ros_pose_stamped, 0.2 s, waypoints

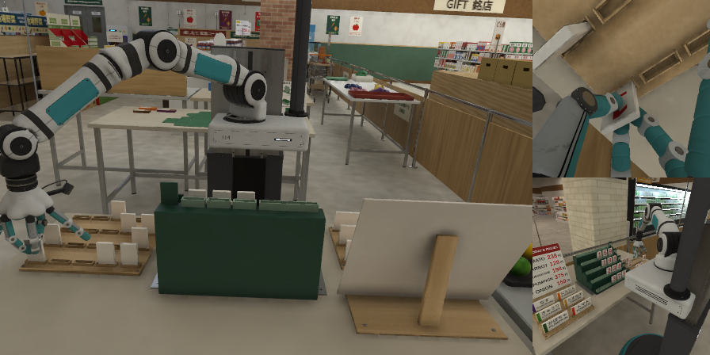R 582 -459 45, 0 0 -100, 100 1 0, 6, tips 0 -11 146, 109 -35 133, 7 9 146, -6 8 147, -109 -35 133. Base. Camera 1388 75 531, -94 1 -34, -1 100 4
pose: {position: {x: 0.5822, y: -0.4589, z: 0.0454}, orientation: {x: -0.704, y: -0.710, z: -0.001, w: 0.001}}
gripper: {position: 0.0055}
thumb: {thumb_x: 0.0000, thumb_y: -0.0112, thumb_z: 0.1459}
index: {index_x: 0.1089, index_y: -0.0354, index_z: 0.1328}
middle: {middle_x: 0.0067, middle_y: 0.0085, middle_z: 0.1462}
ring: {ring_x: -0.0062, ring_y: 0.0082, ring_z: 0.1466}
little: {little_x: -0.1088, little_y: -0.0354, little_z: 0.1329}
base: {forward: 0.0000, left: 0.0000, turn_left: 0.000}

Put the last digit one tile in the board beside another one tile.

pose: {position: {x: 0.5820, y: -0.4583, z: 0.0619}, orientation: {x: -0.704, y: -0.710, z: 0.000, w: 0.001}}
gripper: {position: 0.0000}
thumb: {thumb_x: 0.0000, thumb_y: -0.0014, thumb_z: 0.1408}
index: {index_x: 0.1029, index_y: -0.0334, index_z: 0.1378}
middle: {middle_x: 0.0009, middle_y: 0.0018, middle_z: 0.1413}
ring: {ring_x: -0.0007, ring_y: 0.0005, ring_z: 0.1414}
little: {little_x: -0.1028, little_y: -0.0334, little_z: 0.1379}
